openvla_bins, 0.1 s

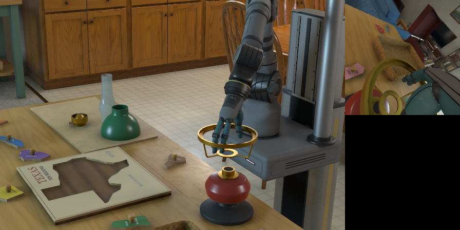R 138 67 1374, -1 95 33, -55 26 -79, 81, tips 13 -18 100, 20 90 104, 4 96 105. Base. Camera 720, 1 -94 -34

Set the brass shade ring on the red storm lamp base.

129 135 129 128 128 128 255 128 128 128 128 128 128 128 128 128 128 128 128
